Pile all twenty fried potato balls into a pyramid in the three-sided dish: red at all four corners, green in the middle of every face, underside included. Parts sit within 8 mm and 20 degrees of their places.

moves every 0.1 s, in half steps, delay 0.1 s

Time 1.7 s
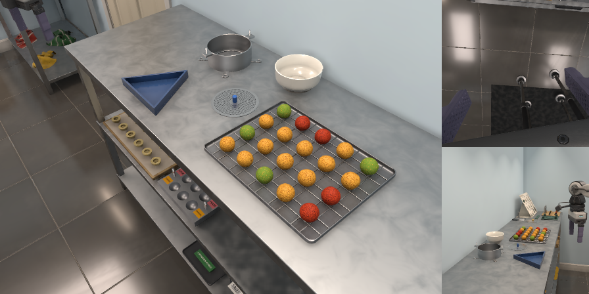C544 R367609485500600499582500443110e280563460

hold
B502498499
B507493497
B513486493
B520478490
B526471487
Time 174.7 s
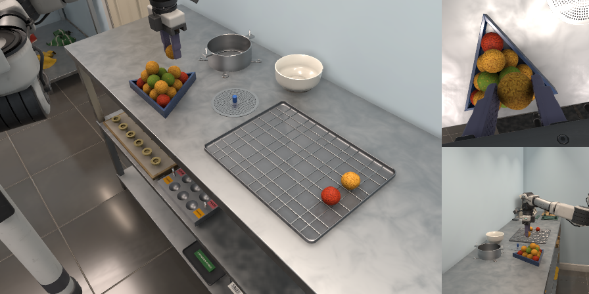C544 R454629484501600500561500421038e365585472

R472516519
R488512509
hold
hold
hold
R502516500
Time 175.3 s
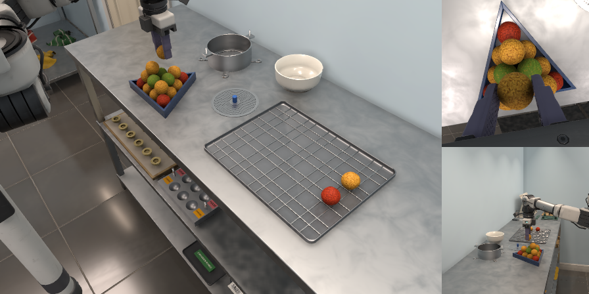C544 R451631487500600500561500421038e362586471

R500532500
R500542500
R500540500
R500534498
R500524500500500500510
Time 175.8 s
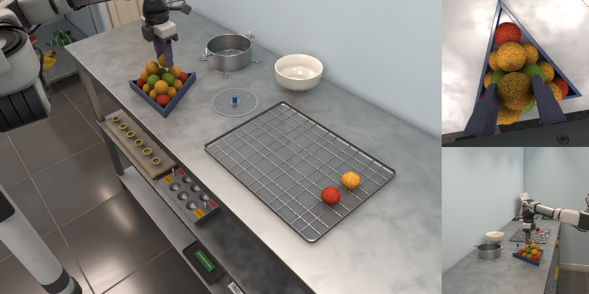C544 R451640487500600500561500421038e361591471

R500512500500500500509
hold
R500500500
hold
hold
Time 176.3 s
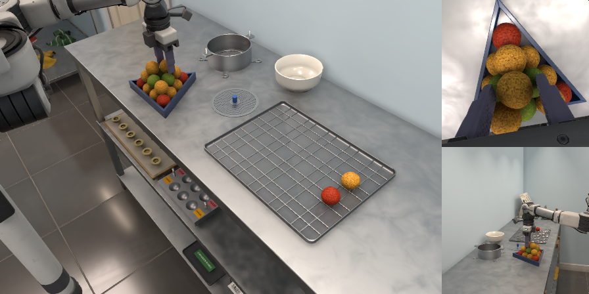C544 R451642487501600500561500421048e361592471

hold
hold
R500482500
R503462497500498500500
R524450478500494500500
R545452456500488500500
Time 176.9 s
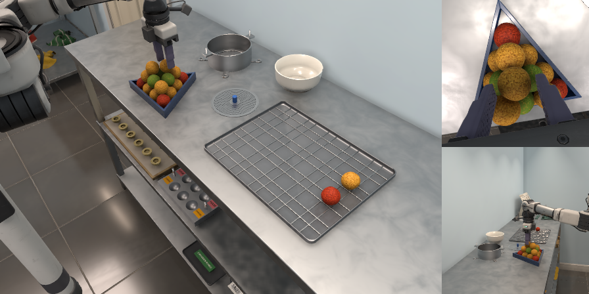C544 R451637486500600500562500422047e362590471

R566472439500482500500
R578494430500480500500
R582506423498478500500
R582510423498478500510e585498519
R583510425500478500500e592502515
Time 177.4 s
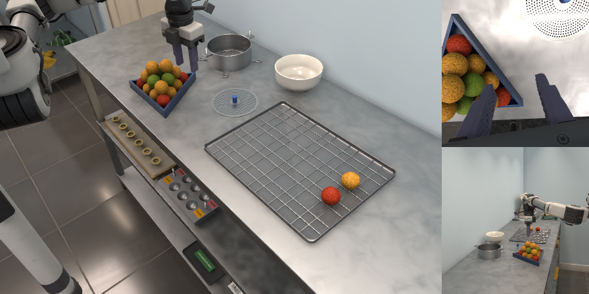C544 R470633468500600500575500434047e378584476

R583510425500478498500
R582510423500478498500
R582512423500478498500
R582512423500478500500
R581512425500478500500
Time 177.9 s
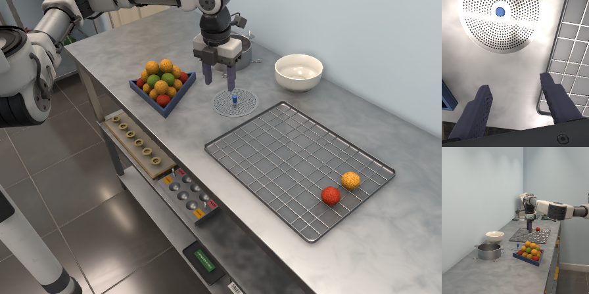C544 R492636448500600500587500451057e404583478

R580510423500478498500
R580510423500478498500
R582510423500480498500
R583510425500480498500
R581510425500478498500
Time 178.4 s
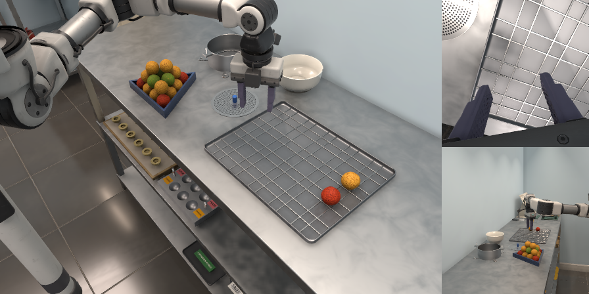C544 R516639425500600500596500471057e437582469

R580510423500478498500
R582510423500478498500
R582512423500478500500
R583512425500478500500
R581510425501478498500
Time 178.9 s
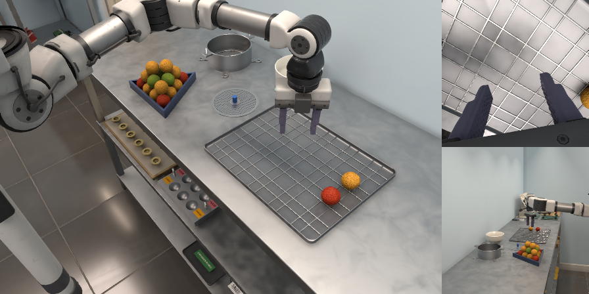C544 R538642404499600500600501492057e461583452

R581512425501478498500
R579514426500480498500
R571518434500482498500
R559522447500484498500
R541524466500488498500
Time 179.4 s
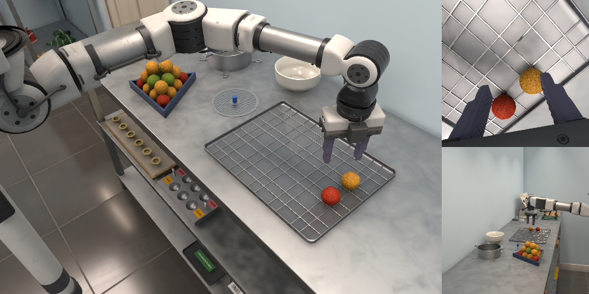C544 R556646387499600500600501509057e476585434

R522522480500492498500
R509514494
hold
hold
R500500500
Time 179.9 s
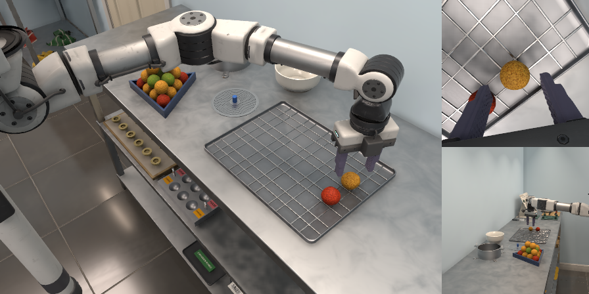C544 R560649383500600500599500514057e480588426

R500502500
R500512500
R500524500
R500536500
R500540500502500500483
R500536500
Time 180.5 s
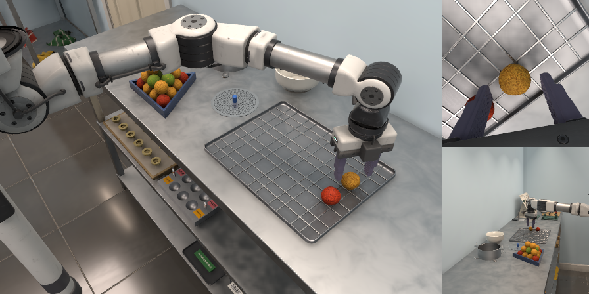C544 R560654383500600500599500514057e480590426

R500524498
R500512500
hold
hold
R500500500500500500493
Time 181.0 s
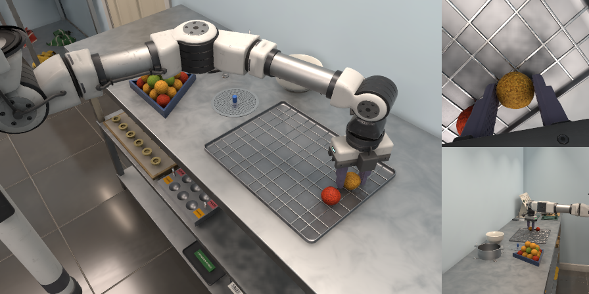C544 R560659383500600500599500514040e480593426

hold
hold
hold
hold
R500500500500500500507
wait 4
R500480500
R499460502
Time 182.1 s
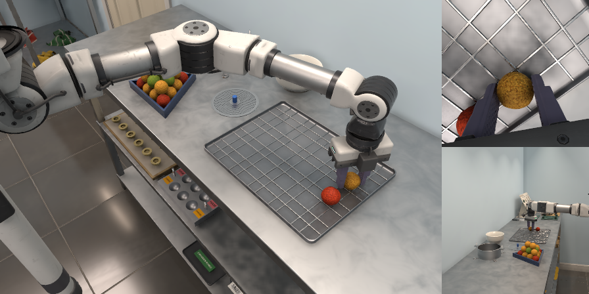C544 R560658383500600500599500514038e480592426

R485438514
R465428527
R443436546e458470572
R426456561
R418472569
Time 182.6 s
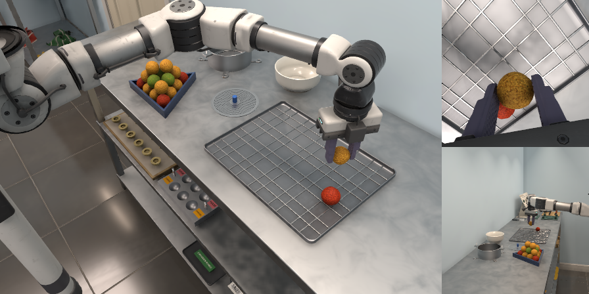C544 R549643393501600501599499513038e472584440

R414482570
R412488570499500502500
R414488572
R414488572
R412488570
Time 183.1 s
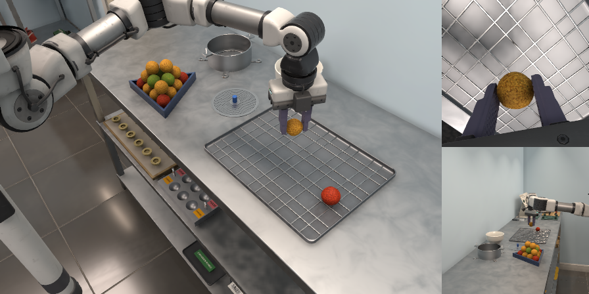C544 R529639410501600500599499513038e455582458

R412488570
R412488572e405502549
R414488572
R414488572
R414488572
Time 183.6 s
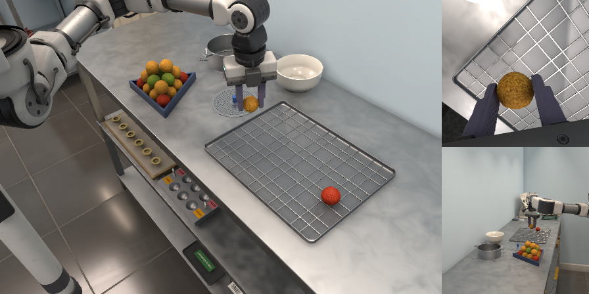C544 R503635430501600500599499513038e423580474

R412488572
R412488570
R414488570
R414488570
R414486572
